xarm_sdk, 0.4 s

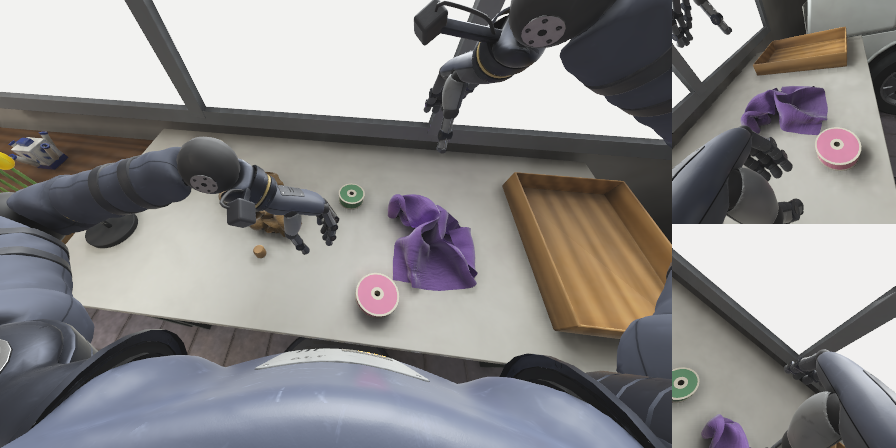R 502 -159 282, 0 0 -100, 100 0 0, 96, tips 15 -12 123, 21 106 124, 4 106 125, -13 107 122, -28 104 102. L 316 53 144, -29 -18 -94, -50 86 -1, 32, tips 15 -22 125, 21 -69 125, 4 -70 125, -13 -73 122, -28 -73 110. Base. Head 3 58. Camera 119 4 534, 53 3 -85, 6 -100 0
right.set_servo_cartesian([502.2, -158.6, 281.7, -180.0, 0.0, 90.0])
right.set_gripper_position(850)
right.move_thumb(14.9, -12.0, 123.1)
right.move_index(21.1, 105.6, 124.2)
right.move_middle(3.9, 106.3, 125.3)
right.move_ring(-12.6, 106.7, 121.6)
right.move_little(-28.1, 104.3, 102.2)
left.set_servo_cartesian([316.2, 53.3, 144.5, -179.6, -19.8, -149.8])
left.set_gripper_position(284)
left.move_thumb(15.1, -22.4, 124.8)
left.move_index(21.2, -69.3, 125.5)
left.move_middle(4.0, -69.7, 125.2)
left.move_ring(-12.6, -72.8, 121.7)
left.move_little(-27.9, -73.3, 109.8)
base.move(0.0, 0.0, 0.0)
head.move(3.4, 58.0)

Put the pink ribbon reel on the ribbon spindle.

right.set_servo_cartesian([502.3, -158.8, 281.6, -180.0, 0.0, 90.0])
left.set_servo_cartesian([292.4, 7.6, 123.7, -179.7, -19.9, -164.8])
left.set_gripper_position(850)
left.move_thumb(15.0, 16.9, 120.6)
left.move_index(21.3, -111.1, 121.1)
left.move_middle(3.9, -111.6, 122.7)
left.move_ring(-12.6, -107.6, 120.2)
left.move_little(-28.0, -107.8, 99.5)
